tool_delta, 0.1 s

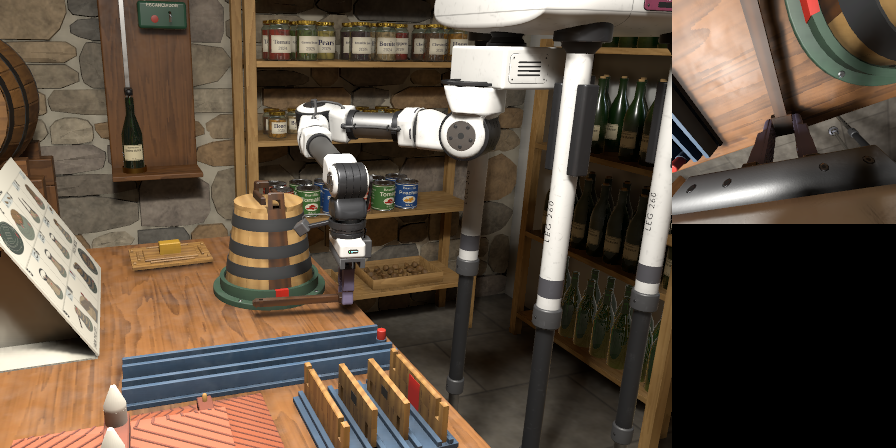R 26 464 1082, 0 100 0, -19 0 98, 25. Base. Camera 502, 0 29 96, 100 -2 0

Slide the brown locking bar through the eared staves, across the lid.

R520476447500500535475 B500500500
